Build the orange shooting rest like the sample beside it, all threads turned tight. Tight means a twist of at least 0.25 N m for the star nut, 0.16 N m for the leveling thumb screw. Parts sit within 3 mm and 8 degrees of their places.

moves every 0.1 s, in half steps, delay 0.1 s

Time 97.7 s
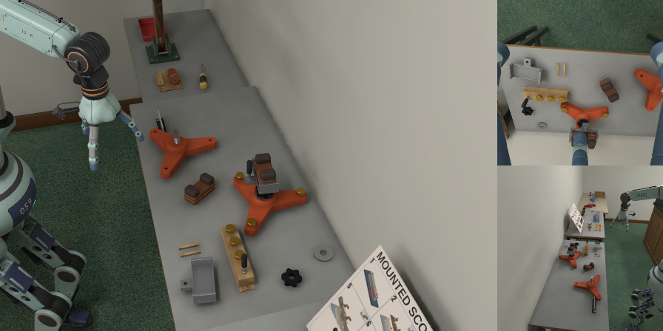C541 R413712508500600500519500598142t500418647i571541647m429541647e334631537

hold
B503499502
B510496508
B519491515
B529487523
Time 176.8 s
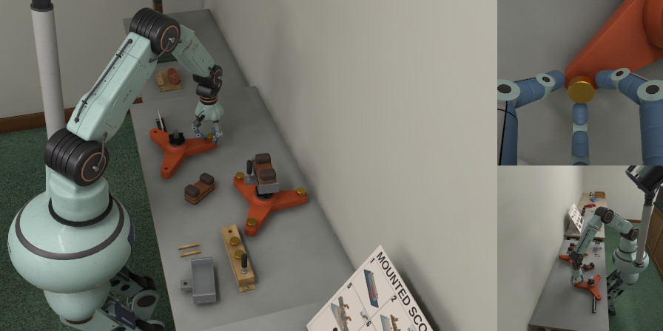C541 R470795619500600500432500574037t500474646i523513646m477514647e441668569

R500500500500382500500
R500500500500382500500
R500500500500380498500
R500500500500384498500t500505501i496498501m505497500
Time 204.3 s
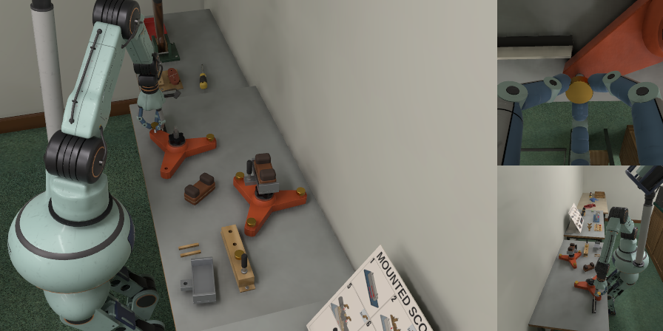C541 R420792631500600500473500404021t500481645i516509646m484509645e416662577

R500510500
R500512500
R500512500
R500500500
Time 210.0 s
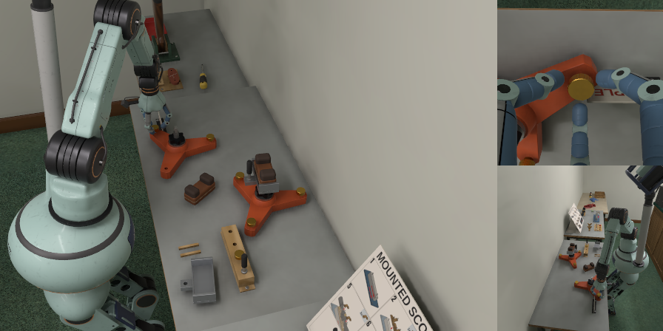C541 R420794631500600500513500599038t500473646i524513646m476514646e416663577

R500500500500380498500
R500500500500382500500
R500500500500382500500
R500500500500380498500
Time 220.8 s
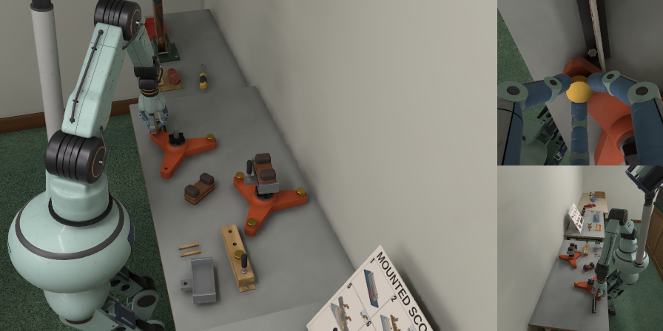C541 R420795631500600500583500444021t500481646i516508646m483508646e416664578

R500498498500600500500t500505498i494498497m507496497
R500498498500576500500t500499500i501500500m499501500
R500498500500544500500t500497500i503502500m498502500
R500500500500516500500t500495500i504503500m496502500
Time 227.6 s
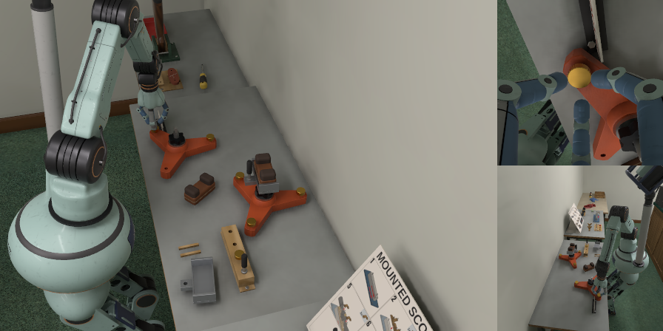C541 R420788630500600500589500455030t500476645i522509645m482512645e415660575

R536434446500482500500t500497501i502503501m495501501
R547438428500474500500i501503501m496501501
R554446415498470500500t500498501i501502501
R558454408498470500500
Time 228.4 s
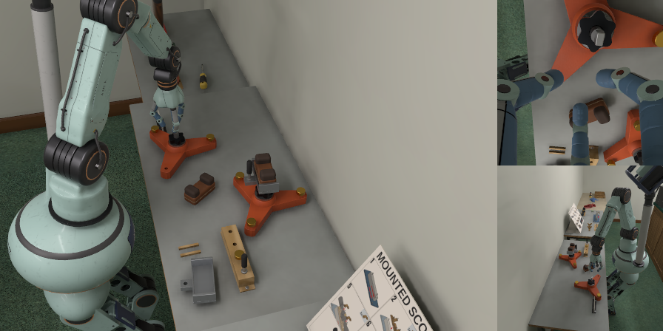C541 R441766596499600501600501492039t500472647i524513647m476514646e420639544

R560482398498470498500
R560484398498470498500
R560486396498470500500
R561490394498470500500
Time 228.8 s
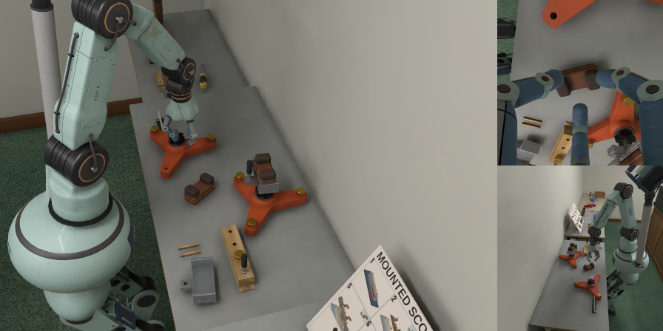C541 R454762574499600501599500514039t500472647i524513647m476514646e420634530

R559494394498470498500
R557496391498468498500
R557500393496468499500
R557504393496470499500
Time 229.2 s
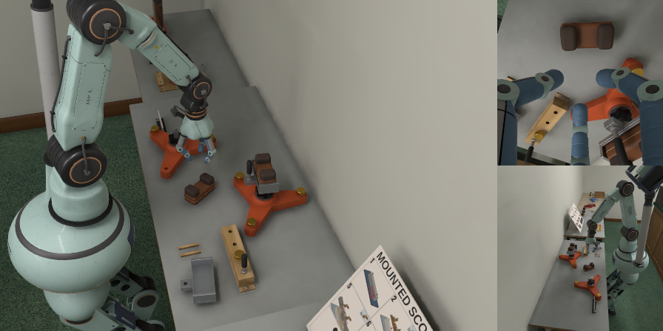C541 R466760551499600501593500536039t500472647i524513647m476514646e419632520

R557506391498470498500
R556508389498470498500
R553512390496470499500
R551518390496470499500
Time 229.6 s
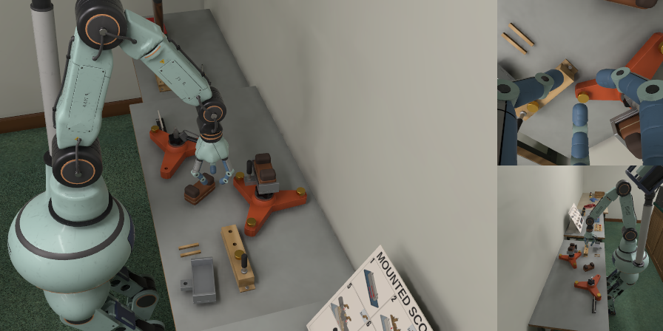C541 R478762528500600501583500556039t500472647i524513647m476514646e422633515

R551524390498468500500
R549532392498468500500
R548540394498470498500
R542548406496474497500
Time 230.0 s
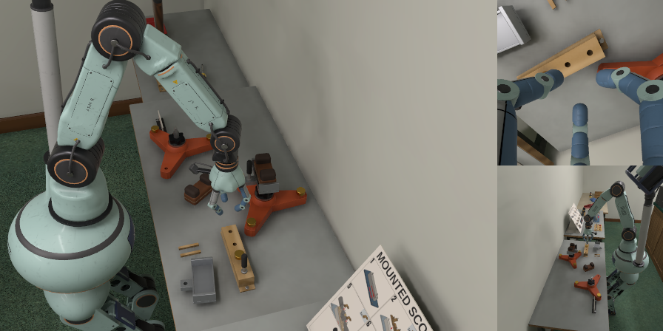C541 R488767505499600501567500574039t500472647i524513647m476514646e433636510

R535556419496478499500
R524560444498484500500
R516560464498488500500
R508546483
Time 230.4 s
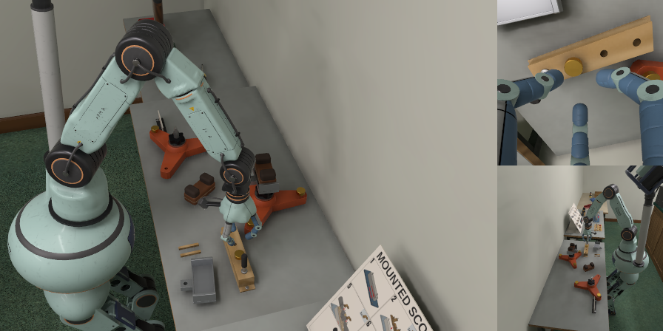C541 R494779490499600501556500583039t500472647i524513647m476514646e446644503

R503534495
R500518500
R500506500500500498500
hold
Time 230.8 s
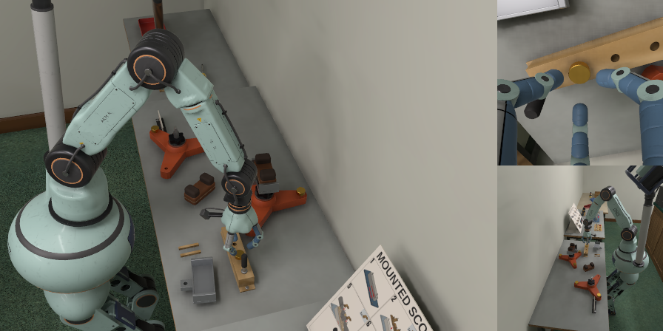C541 R495785489500600500554500584039t500472647i524513647m476514646e452648501

hold
R500512500
R500524500
R500532498
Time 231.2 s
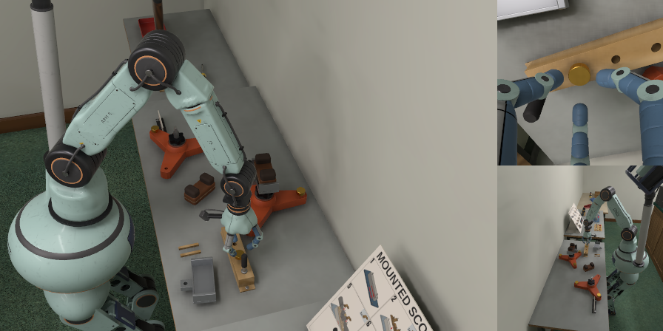C541 R495787489500600500554500584039t500472647i524513647m476514646e452648501

R500534500
R500530500
R500522500
hold
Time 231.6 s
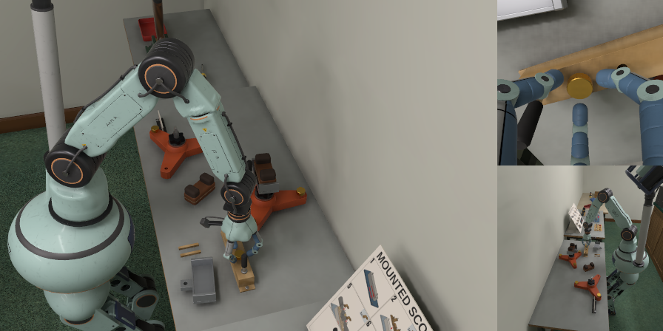C541 R495793489500600500554500584039t500472647i524513647m476514646e457653500

R500502500
hold
Rt500511500i491495500m510494500
Rt500506498i492496497m507496498
Rt500504500i496498500m503498500
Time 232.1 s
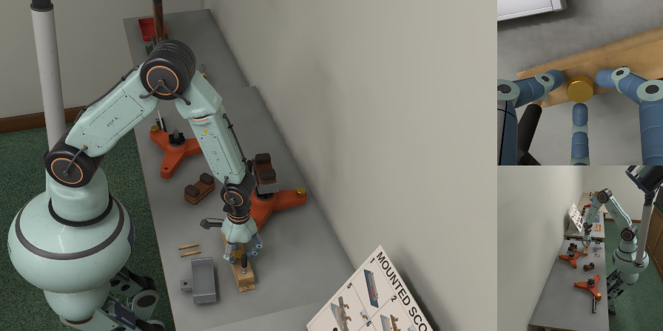C541 R495794489500600500554500584036t500474647i523513647m477513646e458653500

Rt500504500i496498500m501499500
Rt500510497i489494495m511494495
Rt500518491i478488487m522487487
Rt500522487i473484480m528484481
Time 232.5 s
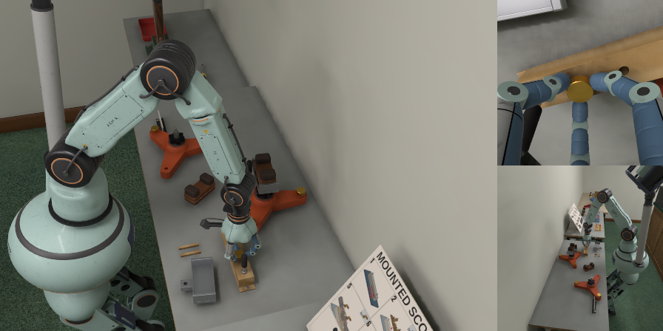C541 R495794489500600500554500584023t500481647i517510646m482510646e458653500

Rt500520489i475485483m526485484
Rm525486484
R500500500
Ri476485483
hold
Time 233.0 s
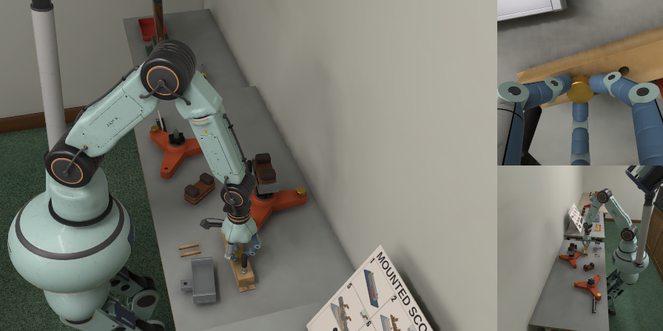C541 R495794489500600500554500584021t500482645i515509645m484510645e458654500

hold
R500490500
R500480500
R500468500
R500460500
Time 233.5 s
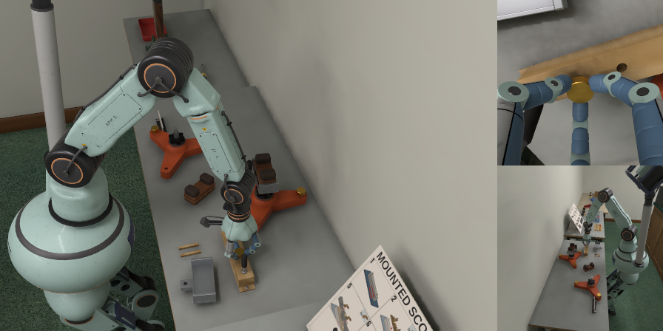C541 R495791489500600500554500584021t500482645i515509645m484510645e457652500

R500456500
R499456504500496500500
R497454514500486500500
R492452529500472502500
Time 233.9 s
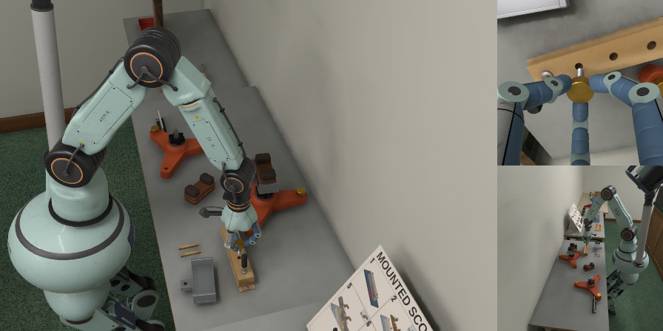C541 R495782490500600500552500585021t500482645i515509645m484510645e450647502

R487454554500452502500
R480456576500432500500
R471460592500416500500
R464466603500404500500
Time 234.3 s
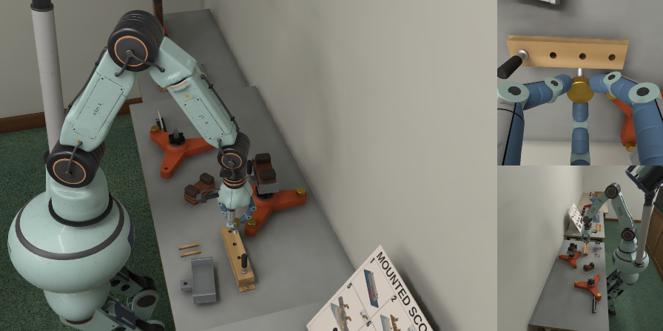C541 R491772502500600500514500599021t500482645i515509645m484510645e441641507

R459474610500400500500
R455480609502400500500
R449484608502400502500
R444488605502400502500
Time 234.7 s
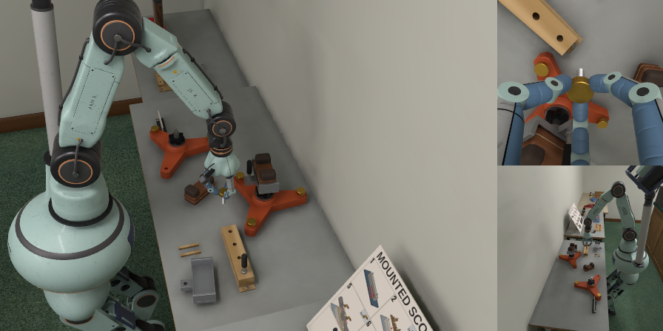C541 R482767526500600499443501582021t500482645i515509645m484510645e431636515

R440494602502402500500
R436498603502400500500
R431502598502400500500
R427504595502400500500
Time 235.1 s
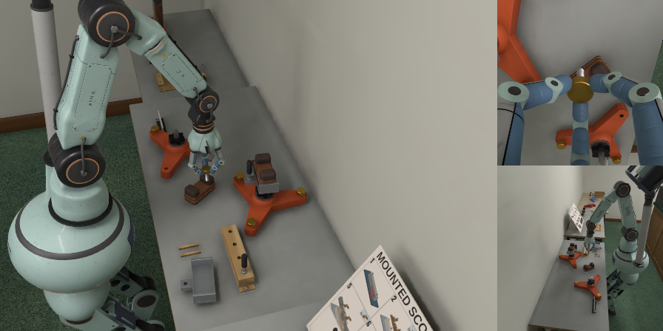C541 R469765547500600499402501521021t500482645i515509645m484510645e424634520

R424510593502402502500
R418516589502400502500
R415522585502400502500
R416528579502404500500t500519490i477484484m525485484
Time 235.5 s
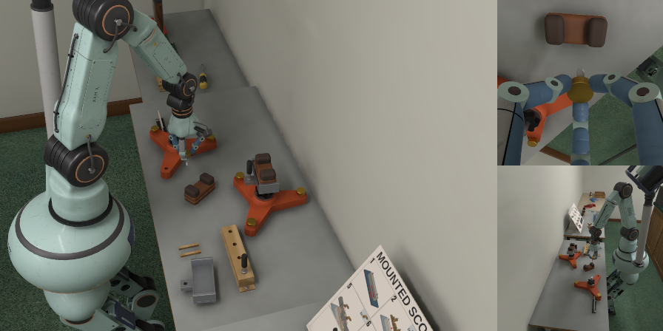C541 R452768567500600499414500449021t500482645i515509645m484510645e421634527

R425536568502422500500
R435542556502444502500
R453546539502462502500
R471546523502476502500
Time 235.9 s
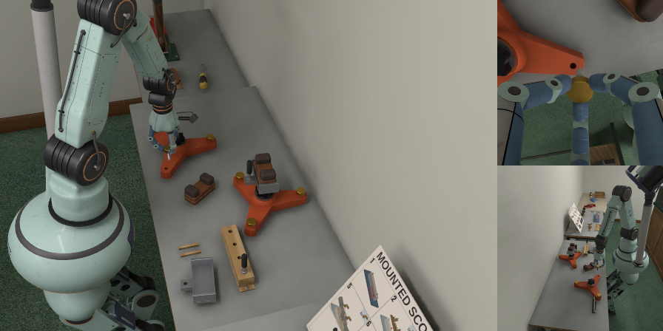C541 R437776580500600499451500413020t500482646i516509645m484510645e421637538

R486540509502486500500i476485484m524486484
R497530504502492500500t500519490
R500518500
hold
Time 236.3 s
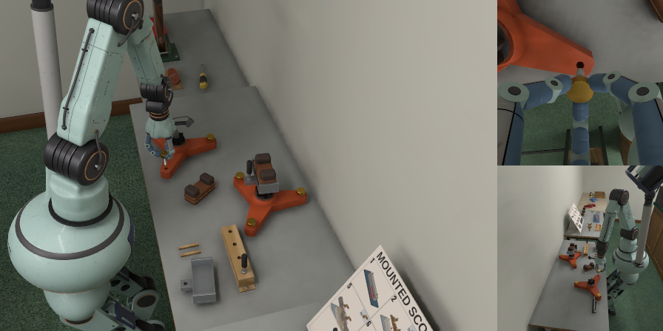C541 R434783582500600500461500408021t500482646i516509645m484510645e423642547

hold
hold
R500502500
R500506500
R500510500
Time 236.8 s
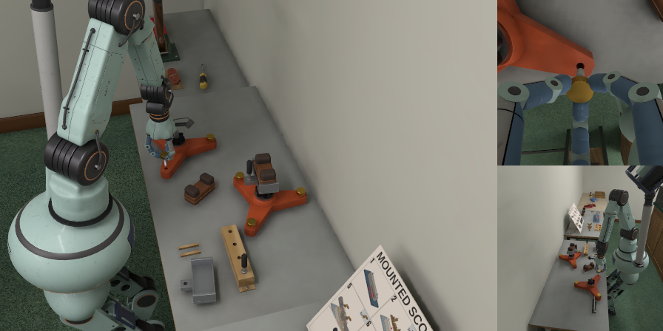C541 R434784582500600500460500408021t500482646i516509645m484510645e424642548

R500512500
R500510500
R500510500
R500512500
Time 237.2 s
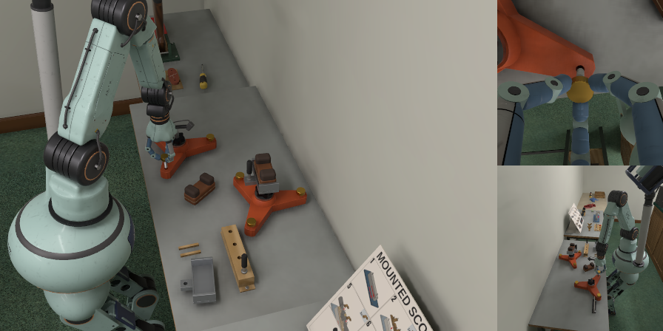C541 R434786582500600500460500408021t500482646i516509645m484510645e425644549

R500512500
R500510500
R500510500i477486485m523485485
R500510500
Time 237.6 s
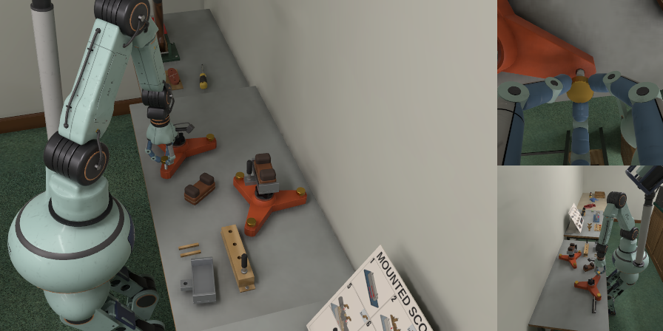C541 R434789582500600500460500408021t500482646i516509645m484510645e426645552

R500512500
R500512500
R500510500
R500510500
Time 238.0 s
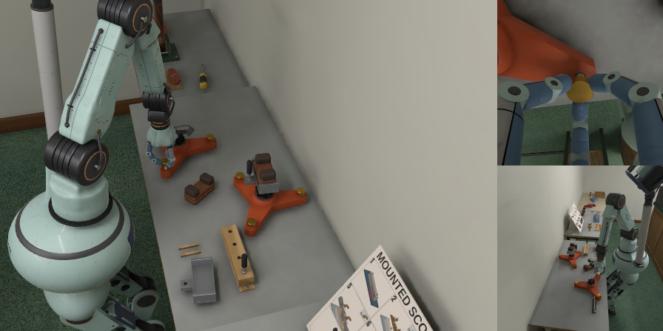C541 R434792582500600500460500408021t500482646i516509645m484509645e427647554

R500510500
R500512500
R500512500
R500510500
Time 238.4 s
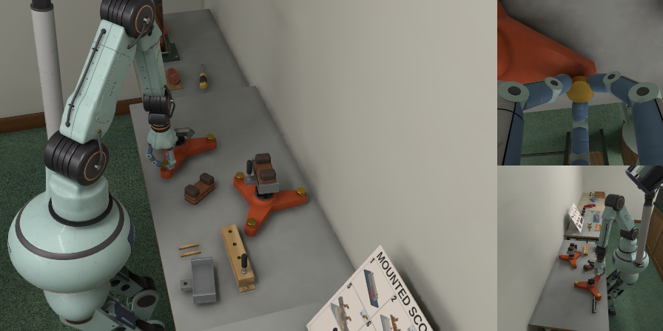C541 R434794582500600500460500408021t500482646i516509645m484509645e428649556

R500500500
hold
hold
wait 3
R498500500500528500500
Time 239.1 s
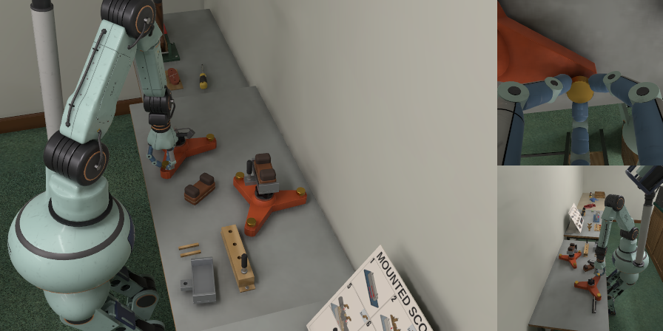C541 R434794582500600500460500408021t500482646i516509645m484509645e428649556

R498500500500560500500
R500500500500588500500
R500500500500606502500
R500500500500616502500
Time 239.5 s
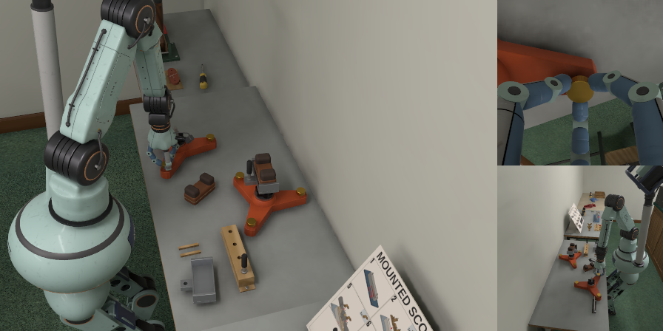C541 R434794582500600500428500430021t500482646i516508645m484509645e428649556

R500500500500618500500
R498500500500616500500
R500500500500616502500
R500500500500616502500
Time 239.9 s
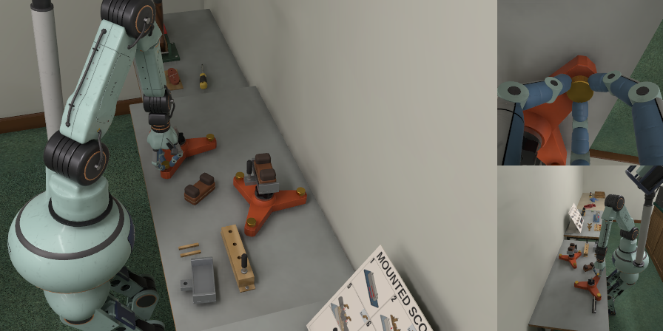C541 R434794582500600500400500509021t500482646i516508645m484509645e428649556

R500500500500618500500
R500500500500616500500
R500500500500616502500
R500500500500616502500
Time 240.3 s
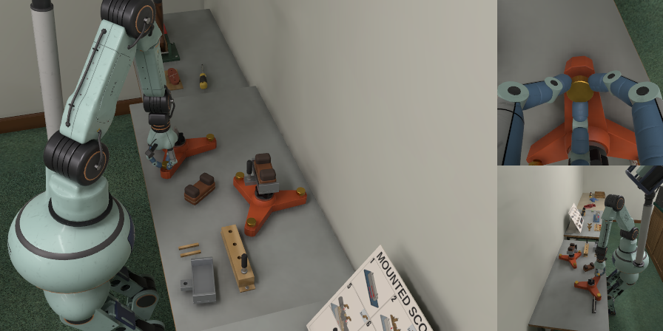C541 R434794582500600500442500582021t500482646i516508645m484509645e428649556

R500500500500616500500
R498500500500616500500
R498500500502618502500
R500500500502618502500
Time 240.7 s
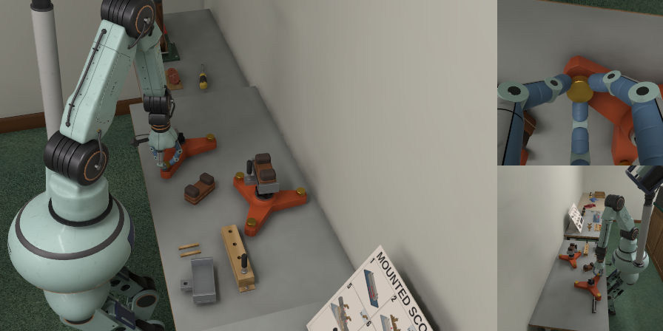C541 R434794582500600500525500597021t500482646i516509645m484509645e428649556

R500500500500616500500
R500500500500616500500
R500500500500616500500
R500500500500618502500
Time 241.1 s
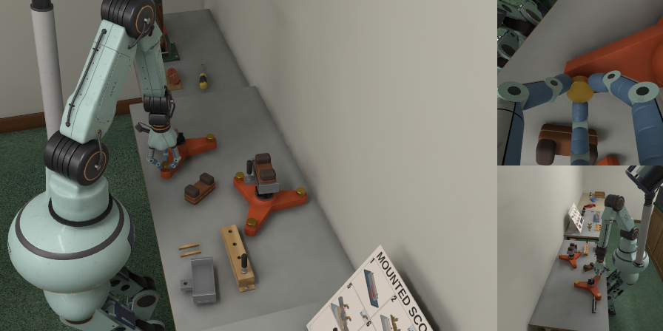C541 R434794582500600500590500544021t500482646i516509646m484509645e428649556

R500500500500618502500
R500500500500616500500
R498500500500616500500i476487485
R500500500500616500500
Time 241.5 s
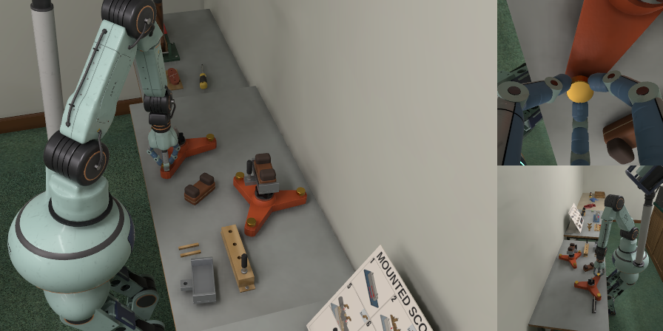C541 R434794582500600500591500459021t500482646i516508646m484509645e428649556

R500502500500612500500t501515492i481490489m517488489
R500502500500598500500t500505498i493496497m506496497
R500500500500576500500t500499500i501500500m499501500
R500500500500544500500t500497500i503501500m497502500
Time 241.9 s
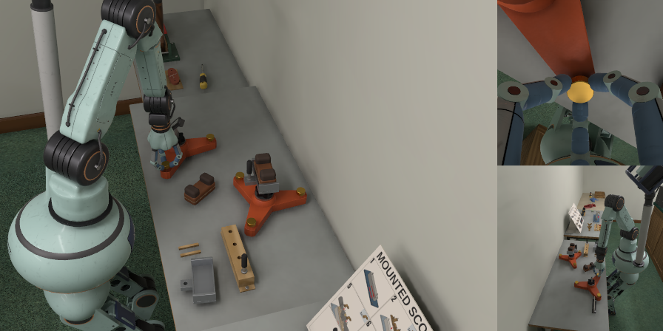C541 R434794582500600500533500406021t500481646i517509646m484510645e428649556

Rt500495500i504503500m496502500
Rt500494500i505504500m494503500
R500500500500494500500m496502501
R500500500500470500500m497501501
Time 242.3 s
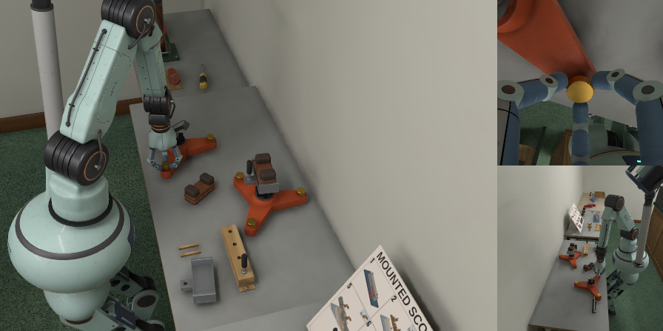C541 R434794582500600500514500401031t500476646i521511646m480512645e428649556

R500500500500440500500
R500500500500412500500
R500500500500394500500
R500500500500384498500
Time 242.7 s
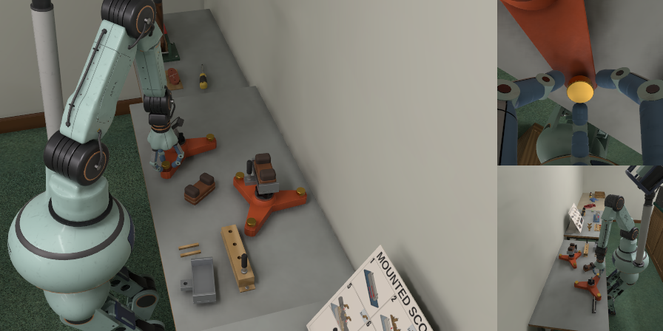C541 R434794582500600500553500415037t500474646i523513646m477513646e428649556

R500500500500382498500
R500500500500382500500
R500500500500382500500
R500502500500382500500
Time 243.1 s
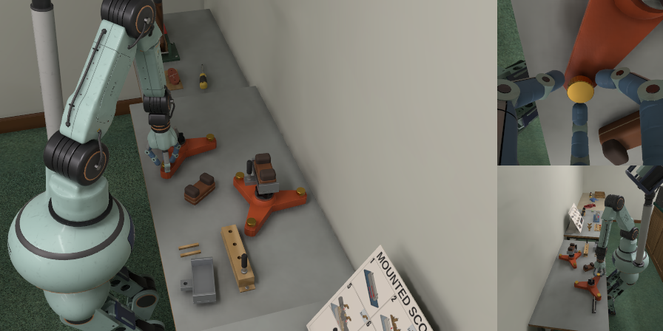C541 R434794582500600500599500486037t500474646i523513646m477513646e428649556

R500500500500382500500
R500500500500380500500
R500500500500380498500
R500500500500382498500
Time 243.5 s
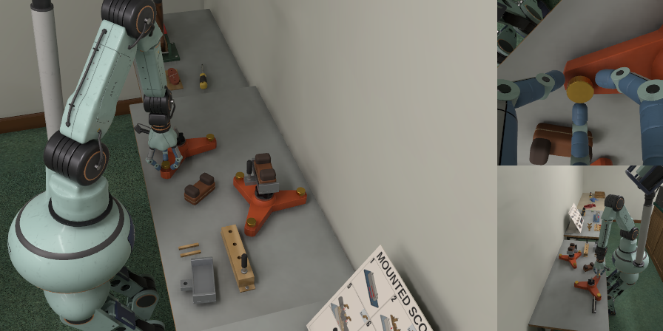C541 R434794582500600500574500567037t500474646i523513646m477513646e428649556

R500500500500382500500
R500500500498382500500
R500500500500380498500
R500500500500380500500
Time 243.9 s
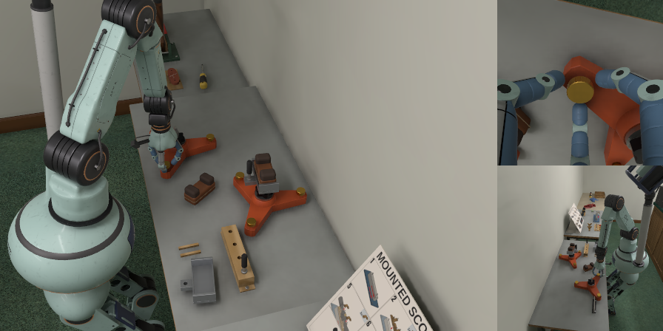C541 R434794582500600500495500600037t500474646i523513646m477513646e428649556

R500500500500380500500
R500500500500384498500
R500500500500382498500
R500500500500382500500
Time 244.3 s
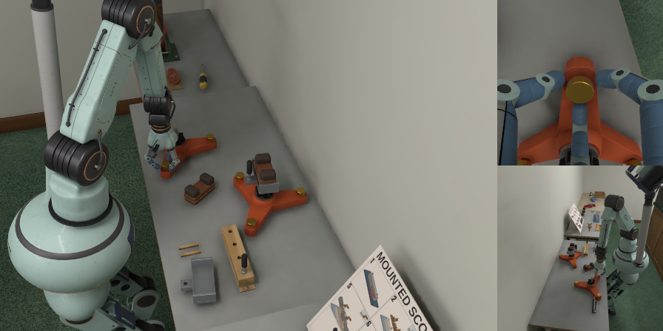C541 R434795582500600500419500559037t500474646i523513646m477513646e428649556

R500500500500380500500
R500500500500382498500
R500500500500382498500
R500500500500382500500
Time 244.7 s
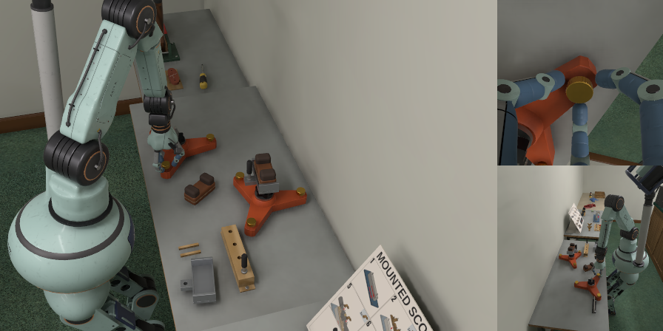C541 R434795582500600500403500475037t500474646i523513646m477513646e428649556

R500500500500384500500t500505500i496498500m505497500
R500500500500402498500t500502500i498499500m502499499
R500500500500424498500t500509497i488494495m512493495
R500498500500456500500t500504500i496498500m504498500
